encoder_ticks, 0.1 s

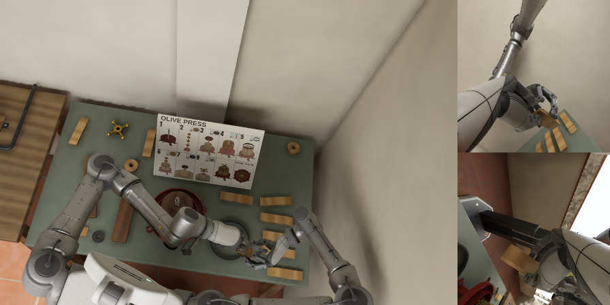R joints 65 97 -85 116 158 -85 167, 348 -332 242, 3 89 -45, -100 -1 -9, 29, tips 15 27 134, 25 72 135, 6 73 135, -11 46 60. L joints 74 14 -80 125 25 -47 49, 342 -291 297, 10 -45 -89, 4 89 -45, 5, tips 17 -39 134, 26 -60 136, 6 -60 135, -11 -46 60. Torso joints 761. Base. Camera -42 -168 1769, 44 -1 -90, 21 -97 11
2791,3148,1082,3365,3840,1080,3952,29,15,27,134,25,72,135,6,73,135,-11,46,60,2884,2205,1140,3465,2329,1518,2601,5,17,-39,134,26,-60,136,6,-60,135,-11,-46,60,761,0,0,2048

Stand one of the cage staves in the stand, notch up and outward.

2791,3146,1082,3362,3841,1077,3952,14,16,59,122,23,54,130,6,57,129,-11,46,60,2884,2206,1140,3463,2330,1520,2600,0,18,-57,128,24,-51,132,6,-53,132,-11,-46,61,761,-7,13,2000
